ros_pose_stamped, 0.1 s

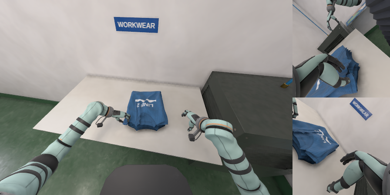R 358 -221 204, 17 2 -98, 97 14 18, 70, tips 13 -2 104, 18 80 105, 4 80 105. L 421 141 108, 4 -20 -98, -18 96 -20, 25, tips 12 -20 105, 18 -58 106, 3 -59 105. Base. Head 0 45. Camera 89 0 688, 69 0 -73, 0 -100 0
right_pose: {position: {x: 0.3578, y: -0.2206, z: 0.2036}, orientation: {x: 0.652, y: 0.753, z: 0.065, w: 0.059}}
right_gripper: {position: 0.0699}
right_thumb: {thumb_x: 0.0127, thumb_y: -0.0023, thumb_z: 0.1044}
right_index: {index_x: 0.0176, index_y: 0.0803, index_z: 0.1053}
right_middle: {middle_x: 0.0036, middle_y: 0.0802, middle_z: 0.1055}
left_pose: {position: {x: 0.4213, y: 0.1410, z: 0.1078}, orientation: {x: -0.090, y: 0.991, z: -0.100, w: 0.011}}
left_gripper: {position: 0.0255}
left_thumb: {thumb_x: 0.0125, thumb_y: -0.0204, thumb_z: 0.1045}
left_index: {index_x: 0.0178, index_y: -0.0582, index_z: 0.1056}
left_middle: {middle_x: 0.0030, middle_y: -0.0587, middle_z: 0.1050}
base: {forward: 0.0000, left: 0.0000, turn_left: 0.000}
head: {pan: -0.002, tilt: 0.784}

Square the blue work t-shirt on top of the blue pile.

right_pose: {position: {x: 0.3578, y: -0.2207, z: 0.2036}, orientation: {x: 0.652, y: 0.753, z: 0.066, w: 0.059}}
right_gripper: {position: 0.0698}
right_thumb: {thumb_x: 0.0128, thumb_y: -0.0016, thumb_z: 0.1043}
right_index: {index_x: 0.0176, index_y: 0.0804, index_z: 0.1053}
right_middle: {middle_x: 0.0037, middle_y: 0.0804, middle_z: 0.1055}
left_pose: {position: {x: 0.4218, y: 0.1336, z: 0.0991}, orientation: {x: -0.077, y: 0.996, z: -0.038, w: 0.002}}
left_gripper: {position: 0.0256}
left_thumb: {thumb_x: 0.0126, thumb_y: -0.0203, thumb_z: 0.1045}
base: {forward: 0.0001, left: 0.0000, turn_left: 0.000}
head: {pan: -0.002, tilt: 0.782}
